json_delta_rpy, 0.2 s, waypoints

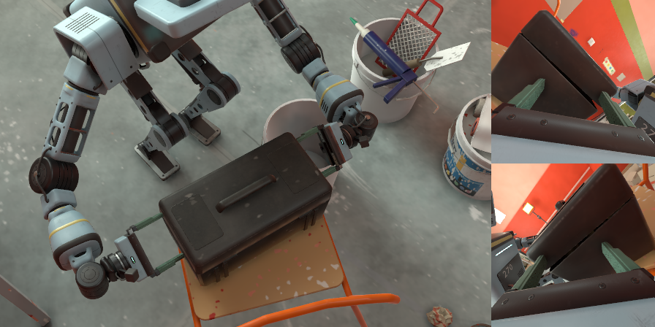R 547 -415 657, 17 98 -11, 80 -20 -56, 105. L 641 -1 652, -16 -98 14, -80 21 56, 104. Camera 1070 -650 1975, -35 34 -87, 71 71 -1

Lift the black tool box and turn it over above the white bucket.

{"right": {"position": {"x": -2.3, "y": -10.0, "z": -2.0}, "rotation": {"roll": 0.2, "pitch": 0.7, "yaw": 0.9}}, "left": {"position": {"x": 0.2, "y": 7.2, "z": -0.1}, "rotation": {"roll": -0.4, "pitch": 0.8, "yaw": -0.7}}}
